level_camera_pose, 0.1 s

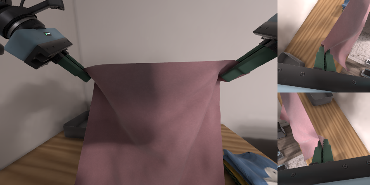R 200 4 209, -45 69 56, 42 -40 82, 2. L -148 9 263, 58 69 43, 18 41 -90, 3. Base. Head 8 12. Camera 1209, 0 21 98, 100 0 0
R550501302455569556542460582002 L463502316558569543518541410003 B500500500 E500500

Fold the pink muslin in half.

R550500302455569557542460582000 L463502315558569543518541411000 B501500500
